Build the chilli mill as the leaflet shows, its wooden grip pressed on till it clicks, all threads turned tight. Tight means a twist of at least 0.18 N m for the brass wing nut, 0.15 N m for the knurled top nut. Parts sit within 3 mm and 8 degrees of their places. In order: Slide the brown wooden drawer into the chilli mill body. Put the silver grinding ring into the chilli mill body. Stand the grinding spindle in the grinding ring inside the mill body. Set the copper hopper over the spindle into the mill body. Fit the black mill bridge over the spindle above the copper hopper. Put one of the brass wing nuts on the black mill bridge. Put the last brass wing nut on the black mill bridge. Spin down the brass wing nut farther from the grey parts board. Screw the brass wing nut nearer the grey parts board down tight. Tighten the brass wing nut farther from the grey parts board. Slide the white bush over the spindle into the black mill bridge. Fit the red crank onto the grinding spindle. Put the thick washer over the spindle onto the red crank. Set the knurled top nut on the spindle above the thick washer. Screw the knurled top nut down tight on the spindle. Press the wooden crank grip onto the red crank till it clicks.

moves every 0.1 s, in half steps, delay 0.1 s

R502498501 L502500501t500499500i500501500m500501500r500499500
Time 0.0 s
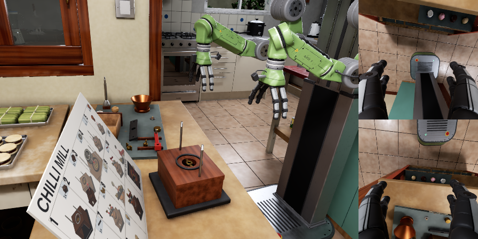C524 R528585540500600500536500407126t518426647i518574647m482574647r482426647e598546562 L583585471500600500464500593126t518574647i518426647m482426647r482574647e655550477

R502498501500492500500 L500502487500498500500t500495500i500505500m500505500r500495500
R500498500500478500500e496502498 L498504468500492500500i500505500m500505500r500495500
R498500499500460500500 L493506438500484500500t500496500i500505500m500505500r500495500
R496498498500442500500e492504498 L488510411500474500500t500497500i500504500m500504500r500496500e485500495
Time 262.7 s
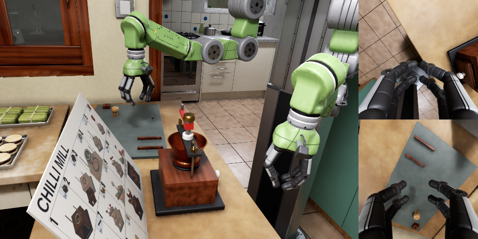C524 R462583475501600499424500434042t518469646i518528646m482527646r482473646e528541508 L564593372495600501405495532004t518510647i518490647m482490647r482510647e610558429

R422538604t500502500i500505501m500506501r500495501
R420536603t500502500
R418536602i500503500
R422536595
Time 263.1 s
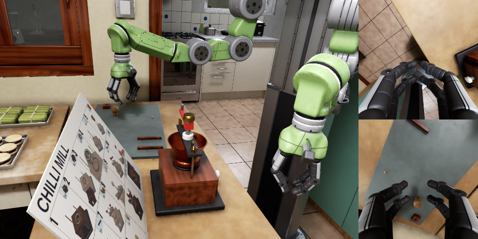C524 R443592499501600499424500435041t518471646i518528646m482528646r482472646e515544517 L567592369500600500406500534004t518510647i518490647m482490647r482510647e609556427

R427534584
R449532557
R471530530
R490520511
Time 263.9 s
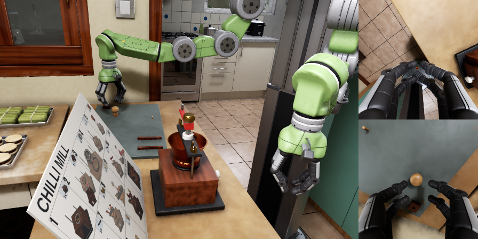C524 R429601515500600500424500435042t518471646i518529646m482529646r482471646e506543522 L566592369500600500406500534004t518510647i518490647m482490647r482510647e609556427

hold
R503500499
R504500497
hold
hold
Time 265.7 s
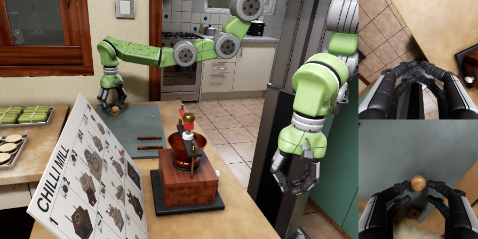C524 R430608516500600500424500435034t518476646i518525646m482526646r482475646e507548522 L566592369500600500406500534004t518510647i518490647m482490647r482510647e609556427

R503502499t500505500m500496500r500505500
Rt500505500i500495500m500496500r500505500
Rt500499500i500501500m500496500r500505500
Rt500499500m500496500r500505500
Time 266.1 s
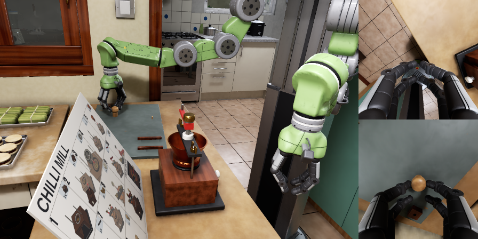C524 R430609516500600500424500435027t518480647i518523647m482522646r482481646e507548522 L566592369500600500406500534004t518510647i518490647m482490647r482510647e609556427

R502500501500498500500m500496500r500505500
Ri500499500m500496500r500505500
Ri500499500m500496500r500505500
Rm500496500r500505500
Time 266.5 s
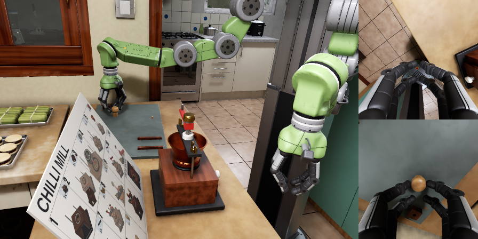C524 R430609516500600500425500434029t518478647i518524647m482516646r482487647e507548522 L566592369500600500406500534004t518510647i518490647m482490647r482510647e609556427

Rm500496500r500505500
Rm500496500r500505500
Rm500496500r500505500
Rm500496500r500504500
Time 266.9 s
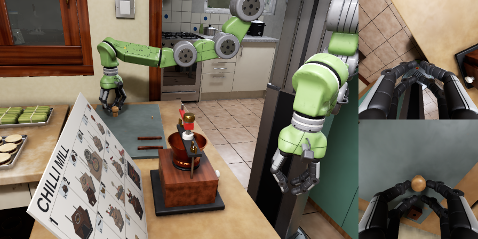C524 R430609516500600500425500434029t518478647i518524647m482512646r482492647e507548522 L566592369500600500406500534004t518510647i518490647m482490647r482510647e609556427

R502498501500502500500m500496500
Rm500496500
Rm500495500
Rt500501500m500497500
Rt500512495i500483494m500485492r500517491
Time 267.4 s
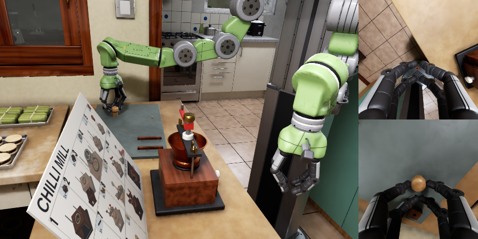C524 R430609516500600500424500435028t518479647i518523647m482508647r482494647e507548522 L566592369500600500406500534004t518510647i518490647m482490647r482510647e609556427

Rt500523490i500468486m500471481r500531480
Rt500530485i500459477m500462471r500540469
Rr500539470
Rm500463473
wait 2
R507476495499498502500
R514456485499496502500
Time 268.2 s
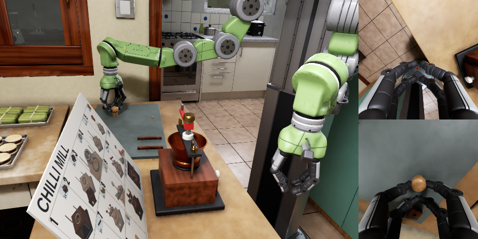C524 R430609516500600500424500434023t518482646i518521646m482506645r482497646e507548522 L566592369500600500406500534004t518510647i518490647m482490647r482510647e609556427

R533444456500490500500
R553444426501484498500
R567444406500476500500
R571442397500472500500
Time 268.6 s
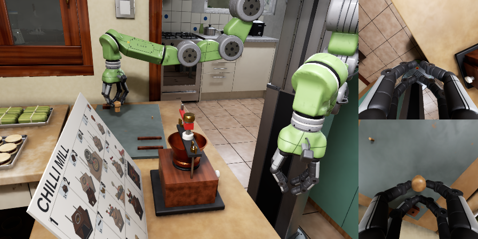C524 R437598505499600500430500428023t518482646i518521646m482506645r482497646e514547517 L566592369501600500406500534004t518510647i518490647m482490647r482510647e609556427

R574442396501468498500
R572440395499466497500
R574442396499464497500
R574442396499464497500
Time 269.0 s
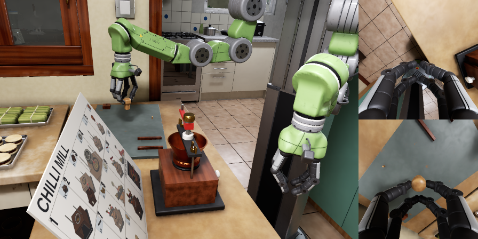C524 R450587487499600500446500416023t518482646i518521646m482506645r482497646e521544511 L567592369500600500406500534004t518510647i518490647m482490647r482510647e609556427

R573444398499462497500
R572442395498462499500
R571442397500462500500
R571440397501462498500
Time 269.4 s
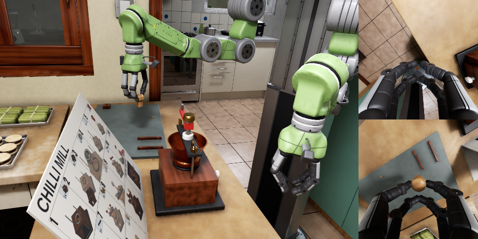C524 R466574462499600500472499404023t518482646i518521646m482506645r482497646e529536501 L566592369500600500406500534004t518510647i518490647m482490647r482510647e609556427

R573440398499462497500
R573442398498464499500
R572442400498468499500
R570442401498470499500
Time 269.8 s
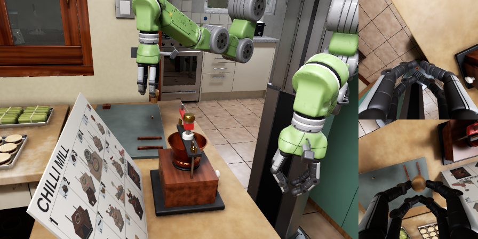C524 R480563441499600500498500400023t518482646i518521646m482506645r482497646e532525491 L566592369500600500406500534004t518510647i518490647m482490647r482510647e609556427

R567444406498474499500
R562452415498478499500
R547470436498484499500e511462461 Le499502497
R531490460498490499500
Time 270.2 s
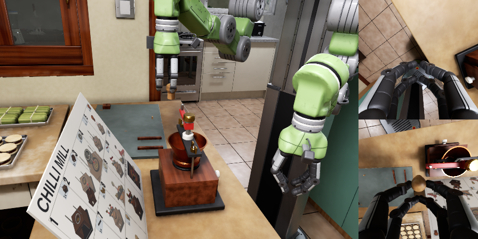C524 R494552422500600500516500401023t518482646i518521646m482506645r482497646e535516481 L567592368500600500406500534004t518510647i518490647m482490647r482510647e609557427

R513502482
hold
hold
hold
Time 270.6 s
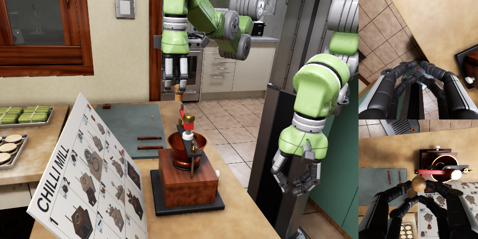C524 R496552418500600500519500402023t518482646i518521646m482506645r482497646e535516479 L567592368500600500406500534004t518510647i518490647m482490647r482510647e609557427

hold
R503498504
R503500504
R504502504
